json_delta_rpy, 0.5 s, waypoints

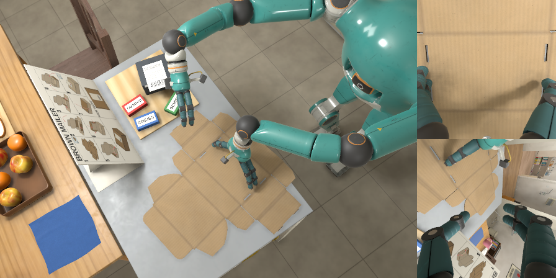R 731 -186 988, 36 70 -62, 6 64 76, 59, tips 0 -39 146, 12 37 146, -12 37 146. L 665 -26 796, 30 7 -95, 15 -99 -2, 126, tips 0 99 128, 12 -98 131, -12 -98 131. Base. Camera 850 293 2018, -13 -34 -93, -84 54 -8

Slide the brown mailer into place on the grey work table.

{"right": {"position": {"x": -0.3, "y": 0.1, "z": 0.2}, "thumb": {"thumb_x": 0.0, "thumb_y": -0.4, "thumb_z": 0.1}, "index": {"index_x": 0.0, "index_y": 0.7, "index_z": 0.1}, "middle": {"middle_x": 0.0, "middle_y": 0.7, "middle_z": 0.2}}, "left": {"position": {"x": 0.0, "y": 0.1, "z": -13.1}, "thumb": {"thumb_x": 0.0, "thumb_y": 0.2, "thumb_z": 0.0}, "index": {"index_x": 0.0, "index_y": -0.9, "index_z": 0.1}, "middle": {"middle_x": 0.0, "middle_y": -0.9, "middle_z": 0.1}}, "base": {"forward": 0.0, "left": -0.2, "turn_left": 0.0}}
